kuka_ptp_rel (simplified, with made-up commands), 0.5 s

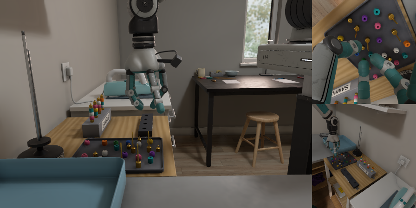R joints -5 32 108 0 41 12, 570 42 157, -1 0 -100, 99 -13 -1, 20, tips 0 -18 147, 113 -37 129, 10 15 146, -11 15 147, -113 -37 129. Torso joints 748. Base. Camera 632 669 313, -14 -96 -24, -99 15 -2

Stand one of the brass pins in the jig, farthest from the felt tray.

PTP_REL {A1 -4.92, A2 8.04, A3 -6.04, A4 -0.41, A5 -2.04, A6 18.49}
GRIP(20.9)
